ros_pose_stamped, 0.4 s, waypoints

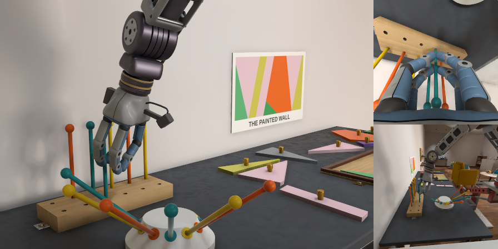R 335 -720 109, 14 -31 -94, 91 41 0, 0, tips 18 -7 147, 18 8 147, -18 10 147, -18 -11 147. Base. Camera 758 -49 326, -67 -72 -18, -74 68 0
pose: {position: {x: 0.3353, y: -0.7195, z: 0.1093}, orientation: {x: 0.537, y: 0.826, z: -0.093, w: 0.146}}
gripper: {position: 0.0000}
thumb: {thumb_x: 0.0184, thumb_y: -0.0067, thumb_z: 0.1470}
index: {index_x: 0.0184, index_y: 0.0079, index_z: 0.1473}
middle: {middle_x: -0.0184, middle_y: 0.0104, middle_z: 0.1472}
ring: {ring_x: -0.0184, ring_y: -0.0112, ring_z: 0.1475}
base: {forward: 0.0000, left: 0.0000, turn_left: 0.000}

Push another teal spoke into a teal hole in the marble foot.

pose: {position: {x: 0.3354, y: -0.7194, z: 0.1275}, orientation: {x: 0.537, y: 0.826, z: -0.093, w: 0.146}}
thumb: {thumb_x: 0.0184, thumb_y: -0.0047, thumb_z: 0.1450}
index: {index_x: 0.0184, index_y: 0.0029, index_z: 0.1443}
middle: {middle_x: -0.0184, middle_y: 0.0043, middle_z: 0.1446}
ring: {ring_x: -0.0184, ring_y: -0.0061, ring_z: 0.1445}
